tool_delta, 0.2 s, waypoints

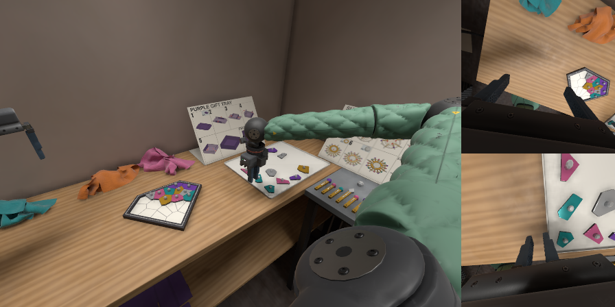R 92 479 650, 0 100 0, 73 0 68, 20. L -534 256 404, 0 100 0, 67 0 74, 110. Base. Camera 551, 0 49 87, 100 0 0

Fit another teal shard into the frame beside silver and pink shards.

R470541507500500504500 L500500500500500500500
